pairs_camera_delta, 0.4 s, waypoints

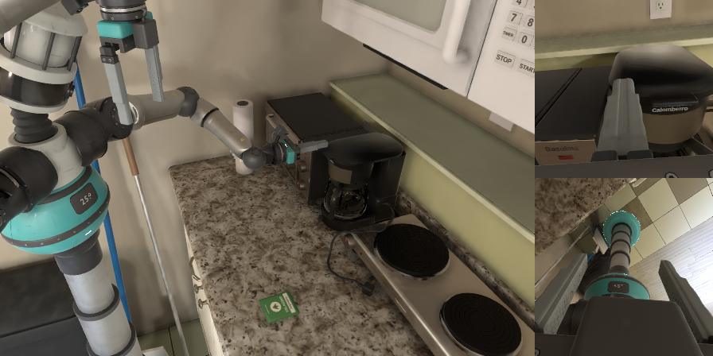R -204 -120 655, 0 82 58, -34 54 -77, 80. L 173 -106 1238, 92 -21 32, 38 54 -75, 0. Camera 907, 0 -82 -58

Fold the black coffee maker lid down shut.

R: position x=+1 y=+0 z=+0 | L: position x=-43 y=-8 z=-26 rotation rx=-0.5 ry=+0.2 rz=+0.6 grip=+47
